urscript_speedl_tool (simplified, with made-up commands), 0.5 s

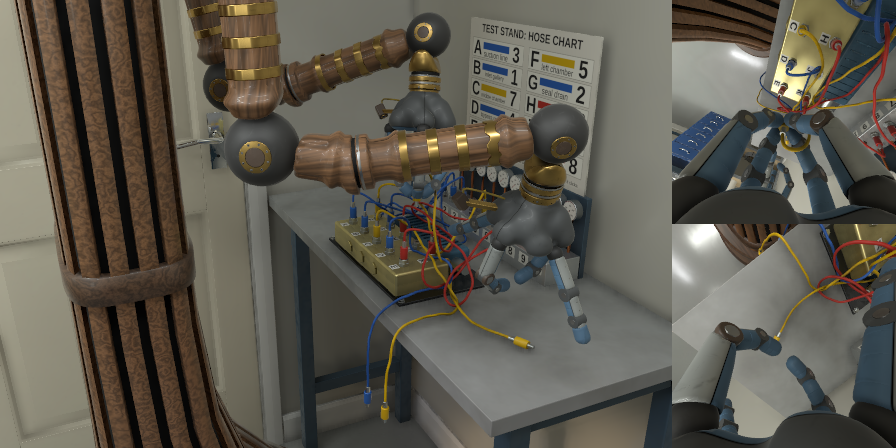R 271 528 1014, -10 96 26, 84 -6 54, 17, tips 0 -18 162, 143 0 160, 0 19 163, -146 0 158. L 141 441 1247, -9 96 -26, 5 27 96, 8, tips 0 13 179, 13 -1 178, -1 -14 179, -14 0 179. Camera 1485, -1 38 93, 100 3 0

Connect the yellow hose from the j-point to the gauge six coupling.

right: speedl(in_tool([-0.090, 0.033, 0.060, 0.11, -0.34, -0.27]), a=5)
right: rq_move(232)
right: set_thumb([0.000, 0.000, 0.000])
right: set_index([0.000, 0.000, 0.000])
right: set_middle([0.000, 0.000, 0.000])
right: set_ring([0.000, 0.000, 0.000])
left: speedl(in_tool([0.004, 0.054, 0.030, -0.41, -0.03, 0.51]), a=5)
left: rq_move(255)
left: set_thumb([0.002, 0.000, -0.002])
left: set_index([-0.001, 0.000, -0.002])
left: set_middle([0.000, 0.000, 0.000])
left: set_ring([0.000, 0.000, 0.000])
